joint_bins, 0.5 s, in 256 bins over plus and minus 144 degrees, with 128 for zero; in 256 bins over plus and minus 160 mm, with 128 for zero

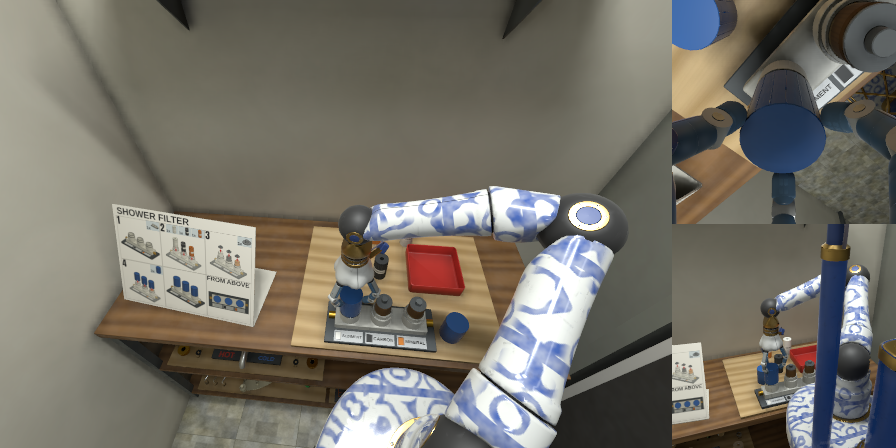R joints 38 60 84 125 -67 68 -112, 394 148 166, 0 1 -100, -97 -22 0, 57, tips 0 -36 147, 31 18 147, -32 18 147. Torso joints 557. Base. Head 4 47. Camera 20 157 821, 68 5 -73, 8 -100 0

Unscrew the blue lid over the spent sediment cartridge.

127 119 124 128 135 121 171 123 128 123 128 131 130 128 125 130 128 127 128 128 128 128 128
